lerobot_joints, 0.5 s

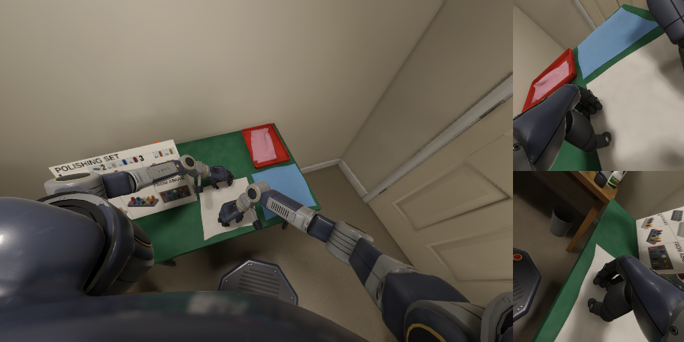R joints -9 34 -66 59 69 -57 -69, 305 166 15, -1 2 -100, -45 89 2, 28, tips 15 25 123, 21 67 125, 4 70 125, -13 68 122, -28 70 109. L joints 63 62 -119 66 -61 33 104, 471 262 16, 1 -1 -100, -54 84 -2, 44, tips 15 -17 124, 21 -76 125, 4 -76 125, -12 -77 121, -28 -79 109. Torso joints 685. Base. Head 12 56. Camera 103 17 755, 55 12 -83, 21 -98 0
{"right_j1.pos": -9.2, "right_j2.pos": 34.4, "right_j3.pos": -66.3, "right_j4.pos": 58.7, "right_j5.pos": 68.6, "right_j6.pos": -57.2, "right_j7.pos": -69.0, "right_grip.pos": 29, "right_thumb_x.pos": 14.8, "right_thumb_y.pos": 25.2, "right_thumb_z.pos": 123.2, "right_index_x.pos": 20.8, "right_index_y.pos": 66.9, "right_index_z.pos": 125.2, "right_middle_x.pos": 3.8, "right_middle_y.pos": 69.6, "right_middle_z.pos": 125.1, "right_ring_x.pos": -12.8, "right_ring_y.pos": 67.5, "right_ring_z.pos": 122.1, "right_little_x.pos": -28.0, "right_little_y.pos": 69.8, "right_little_z.pos": 109.4, "left_j1.pos": 62.8, "left_j2.pos": 61.7, "left_j3.pos": -119.2, "left_j4.pos": 66.1, "left_j5.pos": -61.4, "left_j6.pos": 32.6, "left_j7.pos": 104.0, "left_grip.pos": 46, "left_thumb_x.pos": 15.1, "left_thumb_y.pos": -16.9, "left_thumb_z.pos": 123.9, "left_index_x.pos": 20.9, "left_index_y.pos": -76.2, "left_index_z.pos": 125.0, "left_middle_x.pos": 3.5, "left_middle_y.pos": -76.2, "left_middle_z.pos": 125.1, "left_ring_x.pos": -12.5, "left_ring_y.pos": -77.0, "left_ring_z.pos": 121.5, "left_little_x.pos": -27.8, "left_little_y.pos": -78.7, "left_little_z.pos": 109.1, "t1.pos": 685.5, "forward.pos": 0.0, "left.pos": 0.0, "turn_left.pos": 0.0, "pan.pos": 12.0, "tilt.pos": 56.0}

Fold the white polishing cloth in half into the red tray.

{"right_j1.pos": -8.5, "right_j2.pos": 34.2, "right_j3.pos": -66.1, "right_j4.pos": 57.9, "right_j5.pos": 69.0, "right_j6.pos": -57.5, "right_j7.pos": -70.5, "right_grip.pos": 27, "right_thumb_x.pos": 14.6, "right_thumb_y.pos": 19.6, "right_thumb_z.pos": 124.0, "right_index_x.pos": 20.8, "right_index_y.pos": 59.4, "right_index_z.pos": 125.7, "right_middle_x.pos": 3.8, "right_middle_y.pos": 60.4, "right_middle_z.pos": 125.2, "right_ring_x.pos": -12.7, "right_ring_y.pos": 59.8, "right_ring_z.pos": 122.1, "right_little_x.pos": -27.8, "right_little_y.pos": 61.9, "right_little_z.pos": 109.4, "left_j1.pos": 62.6, "left_j2.pos": 61.7, "left_j3.pos": -119.1, "left_j4.pos": 66.0, "left_j5.pos": -61.4, "left_j6.pos": 32.6, "left_j7.pos": 104.1, "left_grip.pos": 46, "left_thumb_x.pos": 15.2, "left_thumb_y.pos": -16.8, "left_thumb_z.pos": 123.9, "left_index_x.pos": 20.9, "left_index_y.pos": -76.2, "left_index_z.pos": 125.0, "left_middle_x.pos": 3.5, "left_middle_y.pos": -76.3, "left_middle_z.pos": 125.1, "left_ring_x.pos": -12.4, "left_ring_y.pos": -76.7, "left_ring_z.pos": 121.4, "left_little_x.pos": -27.7, "left_little_y.pos": -78.9, "left_little_z.pos": 109.1, "t1.pos": 685.4, "forward.pos": 0.2, "left.pos": 0.0, "turn_left.pos": 0.0, "pan.pos": 12.0, "tilt.pos": 56.0}
